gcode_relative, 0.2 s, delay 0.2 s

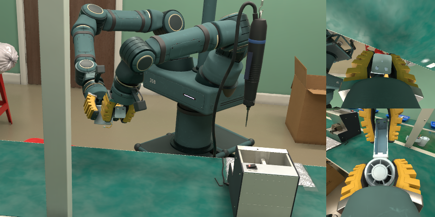R 663 219 122, 26 90 -34, 96 -19 22, 51. L 686 298 152, 5 -34 -94, 93 -33 17, 27. Camera 1327 1143 615, -64 -67 -38, -74 67 7

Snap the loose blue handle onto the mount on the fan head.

T1 G91 G1 X0.0 Y0.0 Z0.0 A0.0 B0.0 C0.0 S41.8
T2 G91 G1 X-0.1 Y0.6 Z0.0 A0.0 B0.0 C0.0 S4.4
